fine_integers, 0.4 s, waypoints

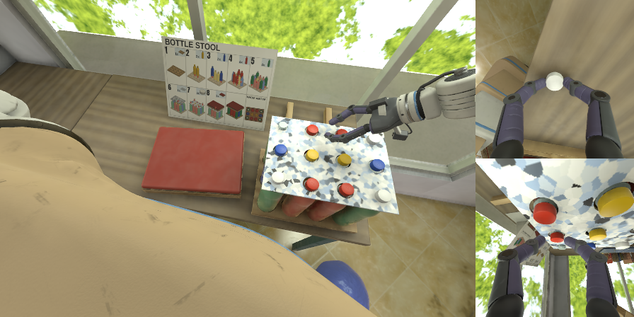R 477 -12 1056, -6 64 -77, -100 -9 0, 30, tips 0 -23 146, 0 24 147. L 46 652 816, 0 0 -100, 67 74 0, 24, tips 0 21 145, 0 -20 146. Base. Head 31 61. Camera 71 37 1478, 41 25 -88, 52 -86 0
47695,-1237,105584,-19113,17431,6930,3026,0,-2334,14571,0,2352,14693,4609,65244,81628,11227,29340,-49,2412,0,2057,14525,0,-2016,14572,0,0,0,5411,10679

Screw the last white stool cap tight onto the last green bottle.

47688,-1277,105598,-19099,17418,6942,2993,0,-2336,14566,0,2364,14704,12218,54853,88076,6004,30862,25,957,0,199,13827,0,700,13367,-1,-8,-3,5404,10678
